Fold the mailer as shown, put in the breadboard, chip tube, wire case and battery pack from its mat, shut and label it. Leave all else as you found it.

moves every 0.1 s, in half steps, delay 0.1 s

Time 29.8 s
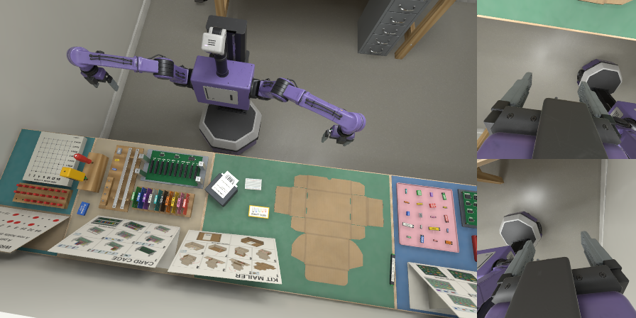C573 R329763426500600500402500520094e406741436 L609781357500600500402500520094e544745407

hold
R500498500 L500496500
R500490500e500490500 L500490500e500490500
R500478500e500478500 L500480500e500478500
R500466500e500466500 L500466500e500466500
R501456502e500456500 L500454500e500456500
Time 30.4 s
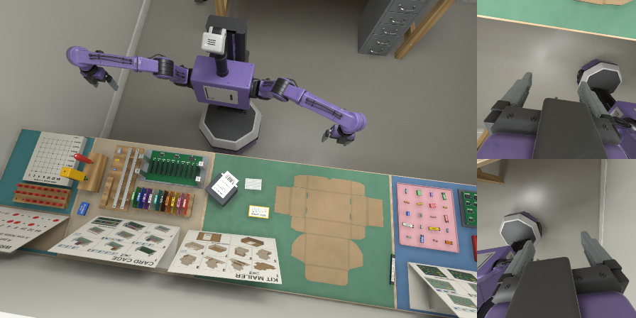C573 R329762426500600500402500520094e406740436 L609780357500600500402500520094e544744407

R500444500e497448503 L500444500e503450501
R500436500e496442508 L500436500e505446502
R500436500e496442506 L500436500e505444502
R500440500e499442503 L500440500e503444501
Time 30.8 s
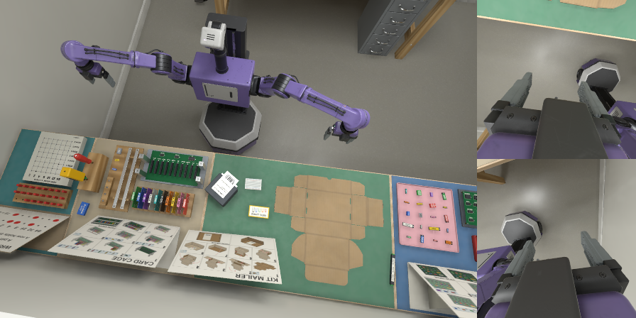C573 R329753426500600500402500520094e406732436 L609771357500600500402500520094e545736408

R500444500e500444500 L500444500e500444500
R500444500e500444500 L500444500e500444500
R500444500e500444500 L500444500e500444500
R500444500e500444500 L501444502e498444501
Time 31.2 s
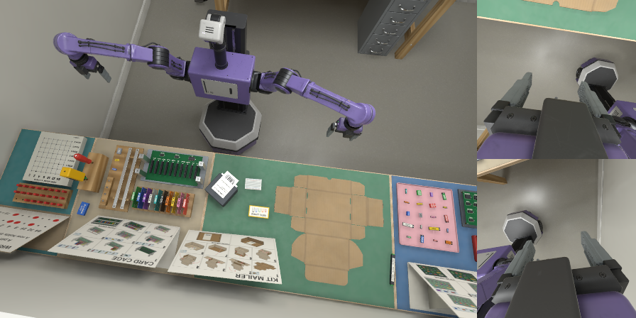C573 R329744426500600500402500520094e405723437 L609761357500600500402500520094e545727408

R500444500e500444500 L500444500e500444500
R500444500e498444501 L500442500e500444500
R500444500e500444500 L500444500e500444500
R500444500e500444500 L500444500e500444500
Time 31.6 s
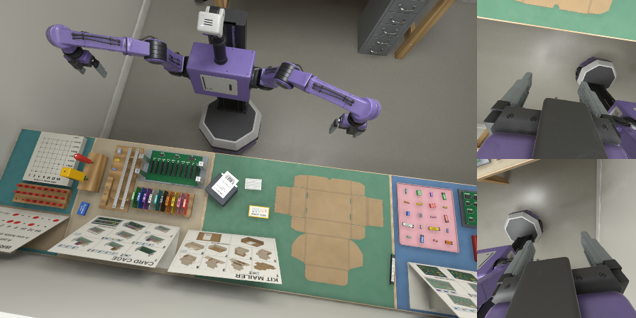C573 R329734426500600500402500520094e405713437 L609752357500600500402500520094e545718408

R500444500e500444500 L500444500e500444500
R500446500e499446498 L500446500e497444499
R500446500e499446498 L500446500e498444501
R498446501e499446498 L500446500e498444501
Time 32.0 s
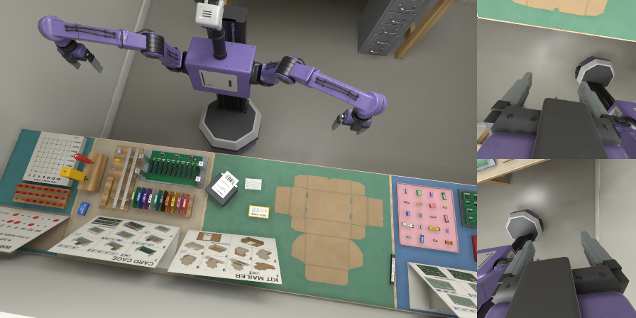C573 R329725426500600500402500520094e405704437 L609743357500600500402500520094e545709408

R500444500e500444500 L500444500e500444500
R500444500e500444500 L500444500e500444500
R500444500e501444502 L500444500e500444500
R500444500e500444500 L500446500e500444500
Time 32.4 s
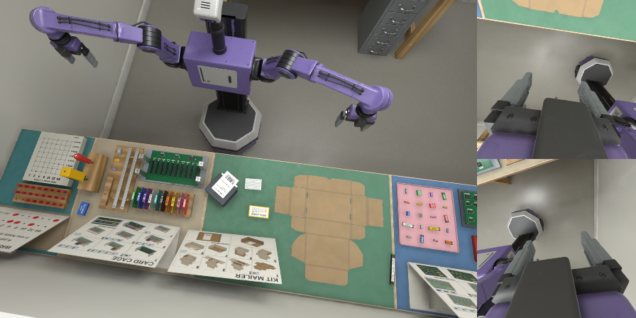C573 R329716426500600500402500520094e405695437 L609734357500600500402500520094e545700408

R500446500e500444500 L500446500e498444501
R501450502e502446495 L500450500e497444499
R501458502e505450490 L500456500e492446496
R500468500e504462492 L500468500e494458496
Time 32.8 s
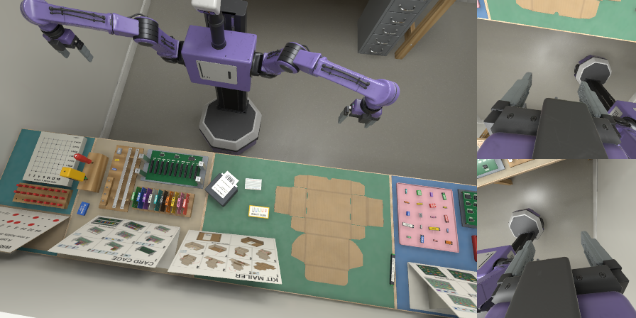C573 R329708426500600500402500520094e406686437 L609725357500600500402500520094e545691408

L500482500
hold
hold
hold
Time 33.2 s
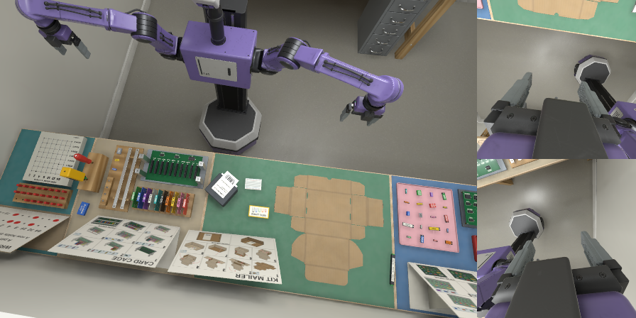C573 R329704426500600500402500520094e406682436 L609722357500600500402500520094e544685407

hold
Le507492512
Le514490521
Re500494511
Re501484532
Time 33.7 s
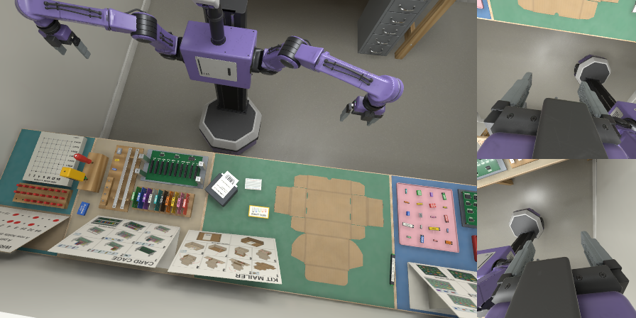C573 R329704426500600500402500520094e406681436 L609721357500600500402500520094e545685409

Re500476553 Le506496511
Re497470567
Re493472575
Re489474581
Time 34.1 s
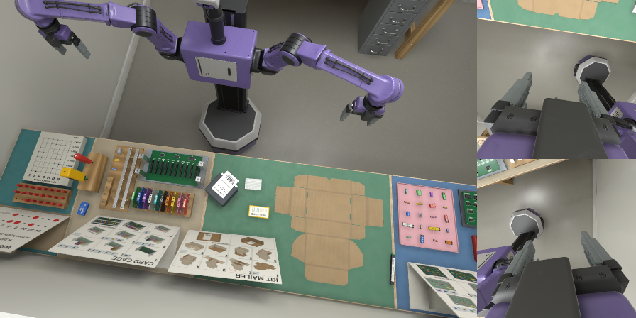C573 R329704426500600500402500520094e406678442 L609721357500600500402500520094e546684410

R503506490500500500460e491482563 L487504498500500500460
R509522471500500500460e500492530 L464514494500500500460e462494495
R516544443499500498460e510502492 L434528488501502502460e434490494
R521566416499502498478 L401542480501502502476e411490496
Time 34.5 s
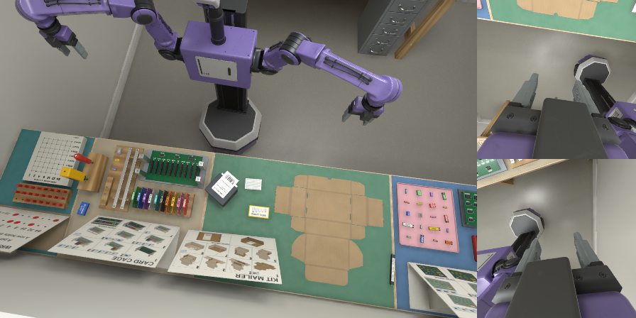C573 R330705425500600500402500520054e405675452 L607722357500600500402500520056e545683410

R527580397 L380550475e399492503
R530588389499502498500 L370554475501502502500e396496506
R535590390499502496500 L366556476501502504500e399500509
R540590392499502496500 L367558478e405506509
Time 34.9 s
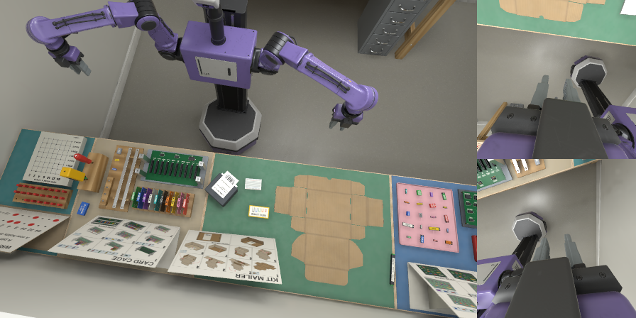C573 R334716410501600500402501521032e408677446 L590730353499600500402499521032e529682410

R547590394499502496500 L367558478501502504500e416506515
R556590397499502496500 L366558476501502504500
R567588403 L366558476501502504500
R578584410499504496500 L366558476501502504500e440508522
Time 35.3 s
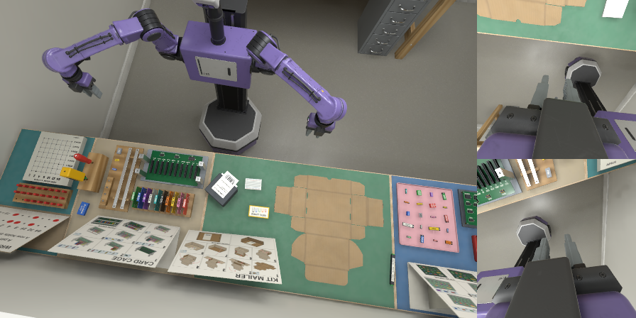C573 R341731393503600500402503522032e411681436 L568739349498600501402498522032e514683412

R590582419 L366558476501502504500e459500528
R598580424499504496500e543514484 L366556476499502504500e480492533
R607576432e533502503 L366556476499504504500e496488531
R614572440e522492520 L366556476e508486523
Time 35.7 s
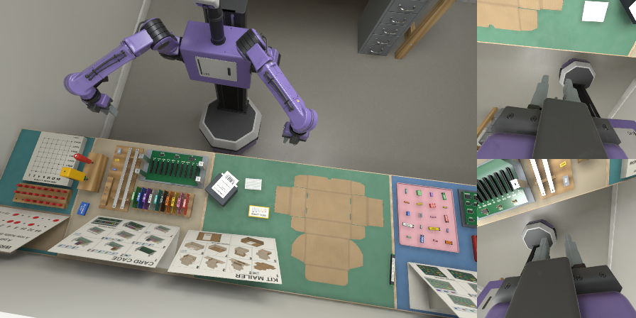C573 R354745378505600499403505524032e418685431 L546749345496600501403496523032e506684416

R619568446499502496500e513486525 L364556477499504504500e517488513
R623566451e507486525 L364556477499502504500e522492501
R626564454499502496500e500488523 L363556475499502504500e526496489
R627562456e493490517 L363554475499502504500e528502477
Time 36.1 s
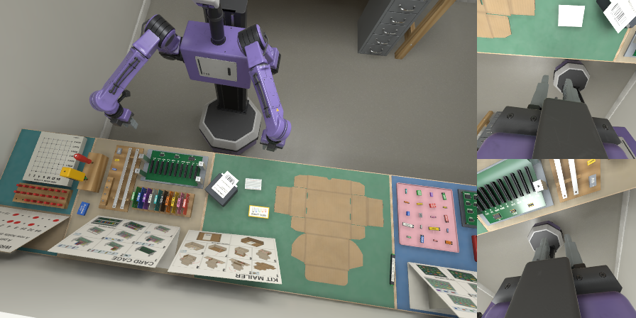C573 R373757369506600499403506525032e421683433 L524758341495600502403495525032e507682419

R627562458499502496500e486492509 L363554475499502504500e517510466
R629562458e482498498 L363556475499502504500e508518459
R616556462e480502492 L377552477499502504500e499522456
R595546468e481504488 L400542481499502504500e500522460
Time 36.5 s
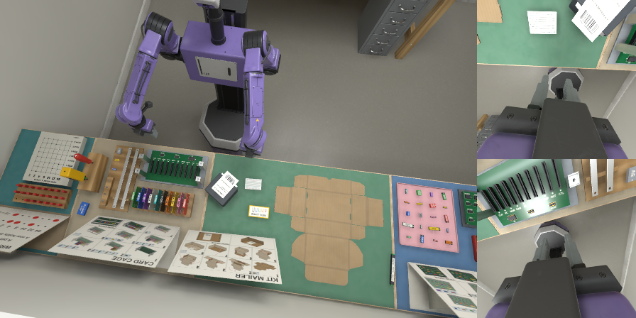C573 R394767362507600499404507526032e420682435 L502768337494600502404493526032e510683415

R567530478e483504489 L431528487e502516470
Re490502495 L463514492
hold
R504502501499500498500
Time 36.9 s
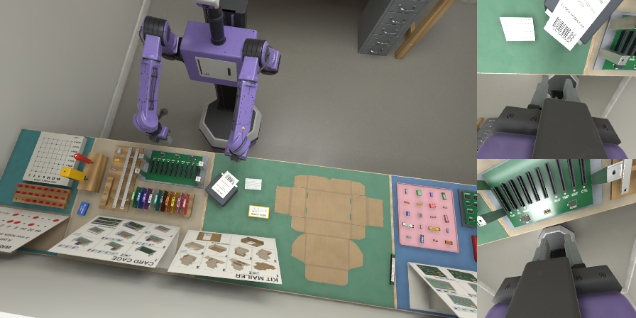C573 R406773358507600498404508526032e417683433 L489773335492600502404492526032e510686409

hold
hold
R500500500
B500500504
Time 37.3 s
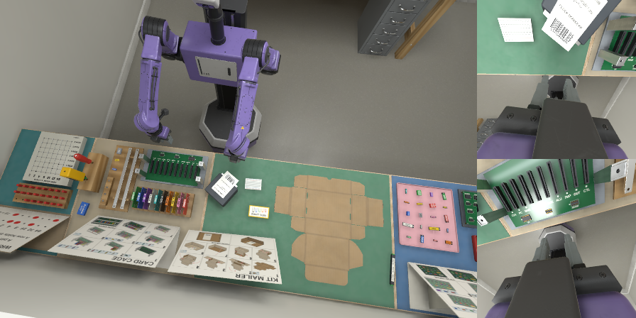C573 R407774358508600498404508526032e417683433 L488773335492600502404491526032e510686409

B500500511
B500500520
B500500529
R504500499 B500500537
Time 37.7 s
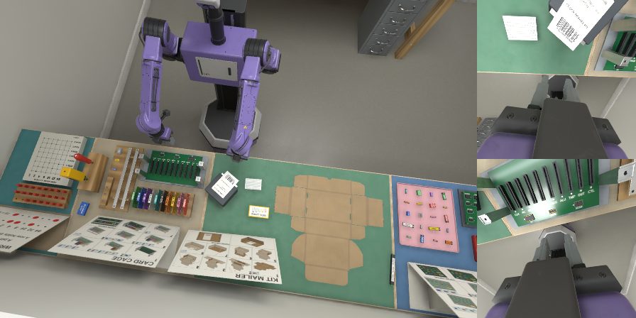C573 R410774356508600498403509523032e418683432 L492773335492600502403491524032e512686410

L503500501 B500500543
L503500501 B500500550
B499500556
R502498499 B499500562
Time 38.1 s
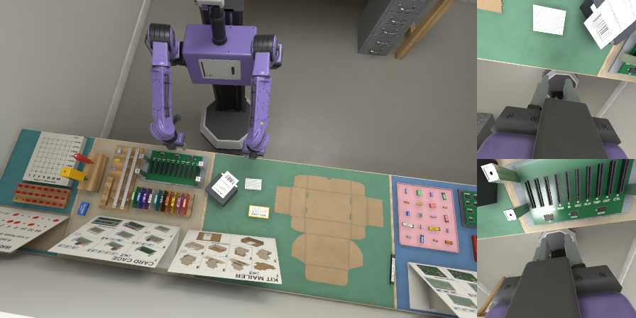C573 R426774348509600499401509511032e424683425 L510773339491600501401491511032e520686416

L503498501 B500500567
B500500572
R502500499 B500500576
L501500502 B499500579
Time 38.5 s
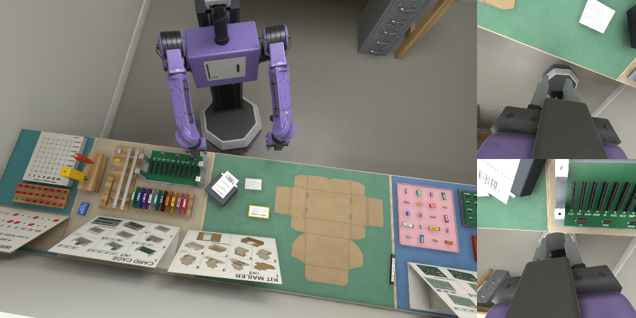C573 R453774342508600501401509491032e435683416 L537773349491600499401491491032e531686426

B499500581
B500500582
B500500583
B500500583
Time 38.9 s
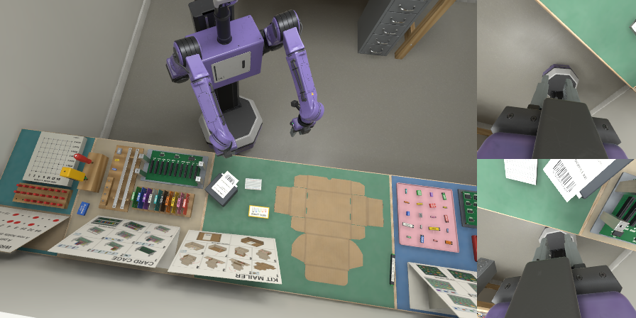C573 R486774341508600503406508467032e451683409 L565773368492600497406491467032e541686442

B499500582
B499500580
B500500577
B500500574
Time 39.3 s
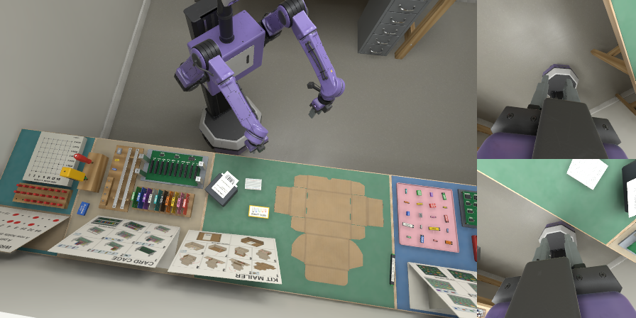C573 R518774348507600505417508445032e468683405 L589773394493600495417491445032e547686460

B500500570
B499500565
B500500559
B500500553
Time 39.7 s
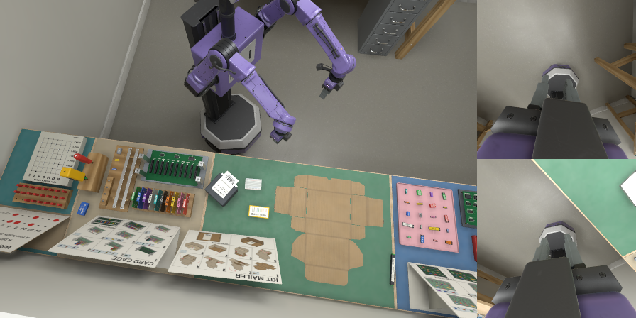C573 R544774360506600506431508429032e483683406 L604774421494600494430491429032e549686476

R497500499 L499500498 B500500546
B499500539
B500500531
B500500524
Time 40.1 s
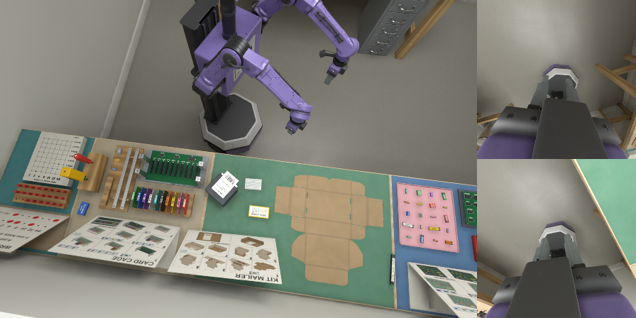C573 R560774372505600507442508419032e492683408 L610774440495600493441491420032e548686486

L499498498 B500500516
R499500496 L499500496
R497500497 B502500501
B508500500
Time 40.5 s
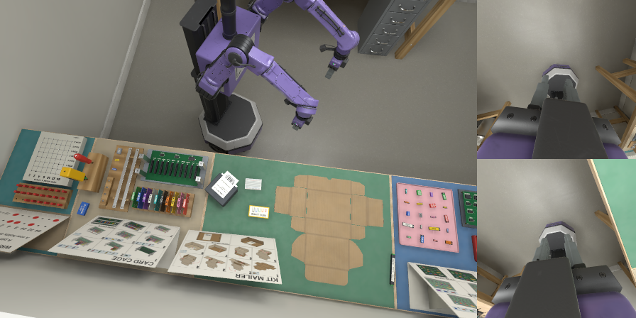C573 R565774377504600507446508416032e496683409 L612773447495600492446491417032e547686490

L501500497 B516500501
B523500502
B530500503
B537500504
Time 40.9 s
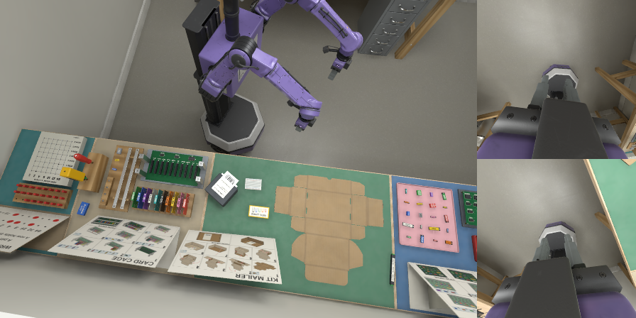C573 R570773374505600507446509416032e501683406 L616773444496600492446491416032e552686487

B543500505
B548500506
B554500506
B559500506
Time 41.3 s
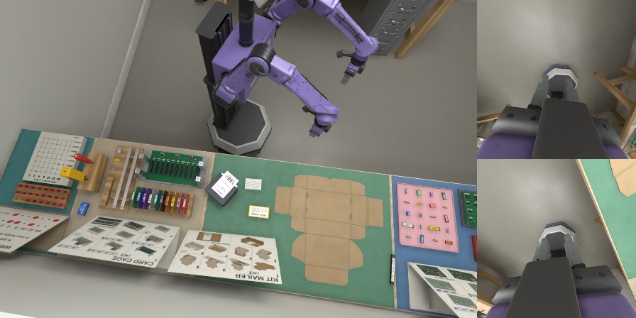C573 R587773366504600507447509416032e518683397 L633773437496600493447491416032e568686480

B563501507
B566501508
B569501506
B571500505
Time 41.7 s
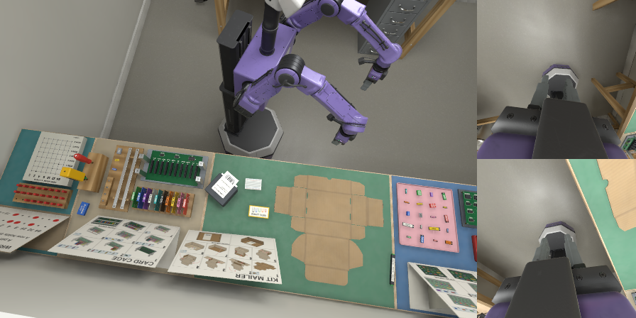C573 R614774356504600507449509414032e543683385 L658773428496600492449491414032e592686469

B572500506
B572501508
B572501509
B571501507
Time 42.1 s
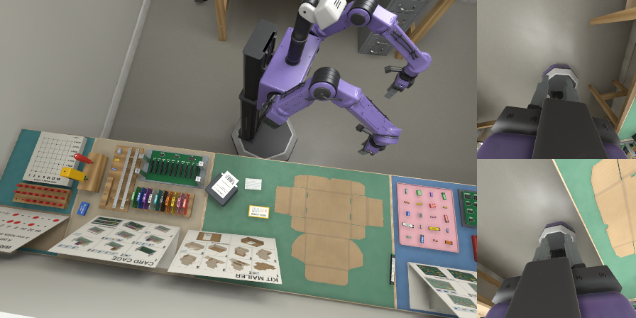C573 R643774343504600508451509413032e573683372 L686773417496600492451491413032e619686456

B569500505
B566500506
B562500506
B558501507
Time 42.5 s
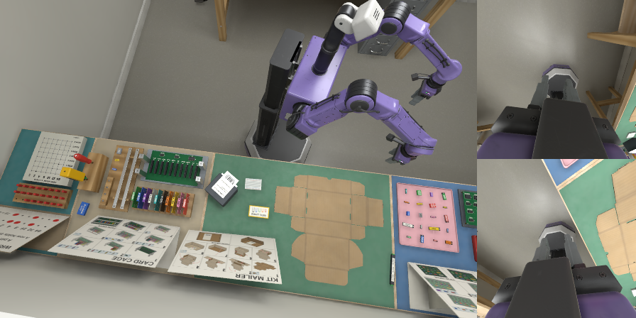C573 R673774333504600508452508412032e601683360 L714774407496600492452491413032e646686445

B554501506
R499498503 B549500505
B543500503
B536500504
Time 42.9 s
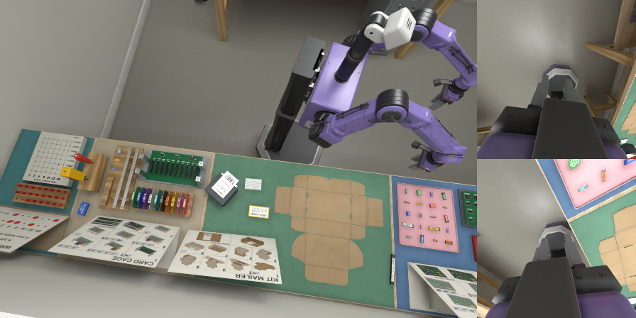C573 R696774325503600508454508412032e624683351 L736774400496600492454491412032e667686437

B530500503
B523500502
B516500502
B508500501
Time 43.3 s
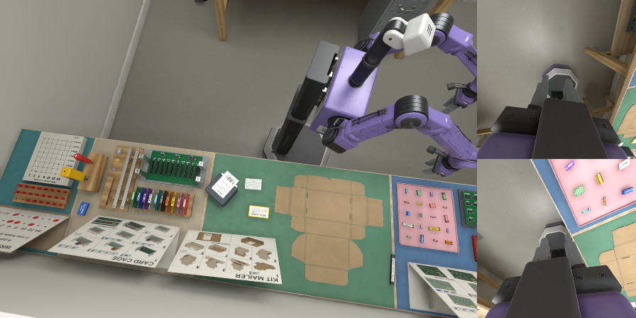C573 R710774320503600508455508411032e637683345 L749774395496600492455491411032e680686432

B502500499
B499500493
B499500484
B500500475
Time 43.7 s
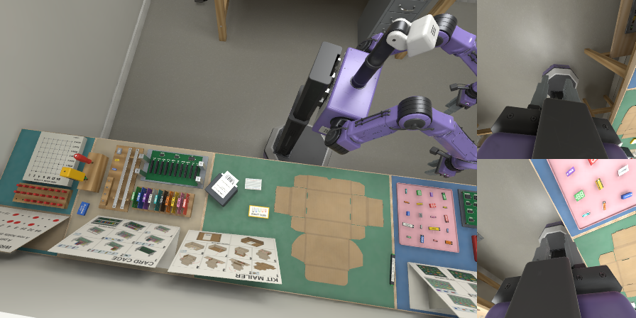C573 R711774319504600508454508411032e639683344 L750773394496600492454491412032e682686431

R501502496 B501500467
B500500460
L499500498 B500500453
R496498499499502498500 L497498499 B500500446
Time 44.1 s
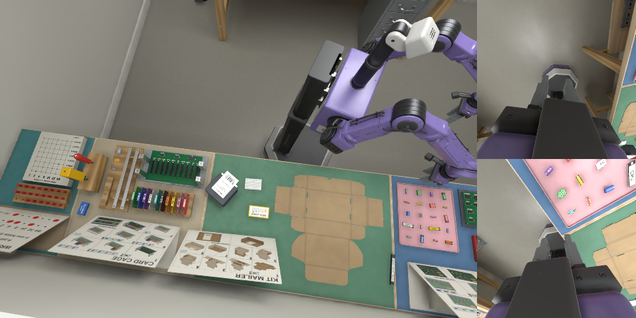C573 R702774310504600507446508416032e633683342 L748774381495600493446491416032e683686424

B500500440
L499500496 B500500434
B500500430
L497500499500502500500 B500500425
